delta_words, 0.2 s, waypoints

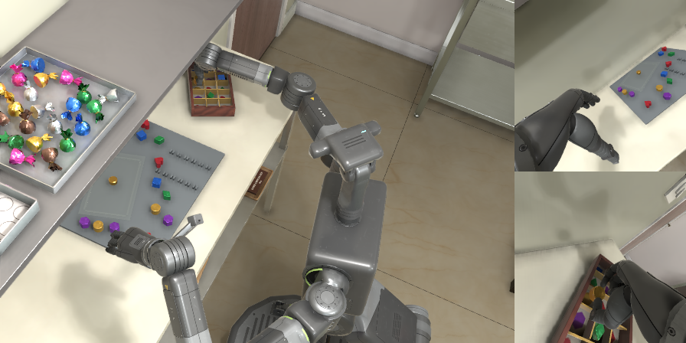R -15 1435 1550, 0 100 0, -13 0 99, 13, tips 17 27 107, 17 65 108, 6 44 67, -10 41 60, -21 40 54. L -110 1228 716, -1 98 18, 83 11 -54, 96, tips 15 12 123, 21 -106 124, 4 -106 125, -13 -107 122, -28 -104 102. Base. Camera 1495, 11 77 62, 99 -13 0

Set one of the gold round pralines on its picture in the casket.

R down 10 tipaway 0 close 4t500502498i500497499m500500500r500499500l500500500 L right 0 B500500500
